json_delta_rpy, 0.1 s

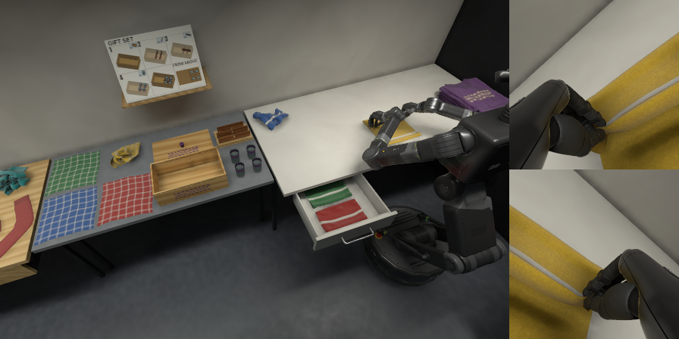R 535 -102 840, 14 0 -99, 99 0 14, 0, tips 14 41 125, 22 54 127, 4 52 126, -13 47 122, -27 49 109. L 535 96 839, 13 0 -99, -99 0 -13, 0, tips 15 -39 124, 23 -53 126, 3 -50 125, -12 -47 122, -28 -48 110. Base. Camera -500 1153 2004, 63 -16 -76, -31 -95 -6

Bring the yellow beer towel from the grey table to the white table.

{"right": {"position": {"x": -0.3, "y": -0.1, "z": 0.1}, "thumb": {"thumb_x": -0.4, "thumb_y": -1.1, "thumb_z": 1.0}}, "left": {"thumb": {"thumb_x": -0.3, "thumb_y": 0.2, "thumb_z": 1.4}}}
